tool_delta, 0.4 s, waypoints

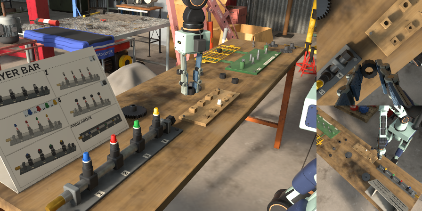R 107 378 981, 0 100 -1, 88 0 48, 30. Base. Camera 528, 0 41 91, 100 -1 0

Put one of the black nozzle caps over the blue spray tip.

R458407501500500467470 B500500500
